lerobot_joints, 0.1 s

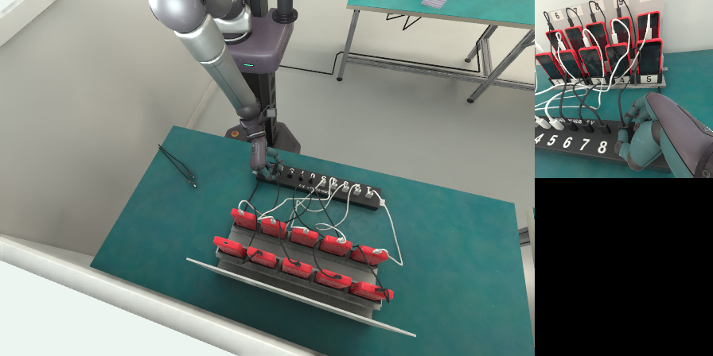R joints -11 64 16 125 -6 -61 41, 435 268 41, 11 71 -70, 99 -14 1, 0, tips 18 36 106, 19 54 109, 7 45 63, -10 43 56, -22 42 51. Torso joints 743. Base. Camera 796 372 754, -42 -18 -89, -28 96 -6
{"j1.pos": -10.8, "j2.pos": 64.1, "j3.pos": 16.2, "j4.pos": 124.6, "j5.pos": -6.3, "j6.pos": -61.2, "j7.pos": 40.6, "grip.pos": 0, "thumb_x.pos": 17.9, "thumb_y.pos": 35.8, "thumb_z.pos": 106.0, "index_x.pos": 18.9, "index_y.pos": 54.3, "index_z.pos": 108.6, "middle_x.pos": 6.8, "middle_y.pos": 45.0, "middle_z.pos": 63.2, "ring_x.pos": -9.8, "ring_y.pos": 43.3, "ring_z.pos": 55.8, "little_x.pos": -21.8, "little_y.pos": 41.7, "little_z.pos": 51.0, "t1.pos": 742.8, "forward.pos": 0.0, "left.pos": 0.0, "turn_left.pos": 0.0}

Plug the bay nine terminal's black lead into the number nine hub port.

{"j1.pos": -10.9, "j2.pos": 64.3, "j3.pos": 16.2, "j4.pos": 124.6, "j5.pos": -6.3, "j6.pos": -61.2, "j7.pos": 40.6, "grip.pos": 2, "thumb_x.pos": 17.9, "thumb_y.pos": 32.8, "thumb_z.pos": 106.0, "index_x.pos": 18.9, "index_y.pos": 57.3, "index_z.pos": 108.6, "middle_x.pos": 6.8, "middle_y.pos": 45.1, "middle_z.pos": 63.1, "ring_x.pos": -10.3, "ring_y.pos": 43.3, "ring_z.pos": 56.1, "little_x.pos": -20.9, "little_y.pos": 41.9, "little_z.pos": 51.6, "t1.pos": 742.7, "forward.pos": 0.0, "left.pos": 0.0, "turn_left.pos": 0.0}
